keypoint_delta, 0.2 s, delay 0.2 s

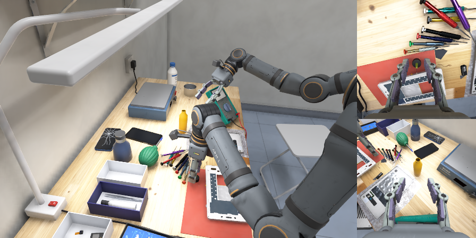R 125 454 848, -63 64 -44, -57 0 82, 56. L 74 559 523, -6 100 2, 35 0 94, 39. Camera 1344, 2 55 83, 100 -4 0

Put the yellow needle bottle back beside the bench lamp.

R545459512500499499500499499 L511447521459483550424486540
